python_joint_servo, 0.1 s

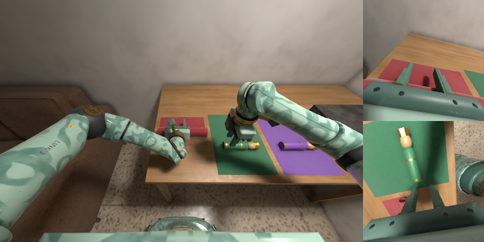R joints 64 44 -58 121 123 -137 29, 420 -197 115, -1 0 -100, -100 0 1, 32. L joints 84 7 -124 92 29 -104 -23, 574 17 40, 96 -1 -29, -1 -100 0, 52. Torso joints 276. Base. Head 0 50. Camera 167 0 527, 64 0 -77, 0 -100 0
right.servo_j([1.124, 0.772, -1.007, 2.115, 2.152, -2.394, 0.506])
right.gripper.move(0.032)
left.servo_j([1.458, 0.118, -2.170, 1.610, 0.501, -1.808, -0.409])
left.gripper.move(0.052)
torso.move(0.276)
base.move(0.000, 0.000, 0.000)
head.move(-0.001, 0.872)

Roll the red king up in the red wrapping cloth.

right.servo_j([1.126, 0.771, -1.007, 2.113, 2.154, -2.394, 0.506])
left.servo_j([1.453, 0.113, -2.181, 1.584, 0.487, -1.785, -0.407])
head.move(-0.004, 0.872)
